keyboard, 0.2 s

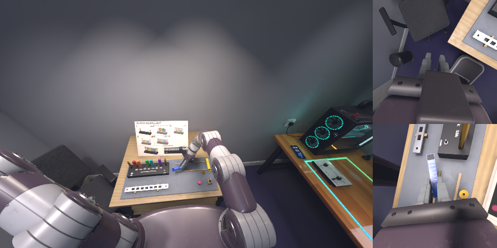R -32 848 438, -50 78 -38, -43 15 89, 17. L -487 717 153, -34 93 15, 89 27 36, 22. Base. Camera 931, 0 70 72, 100 0 0

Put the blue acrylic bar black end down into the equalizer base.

R> a18 r18 s8 k4 e11 j3 x17
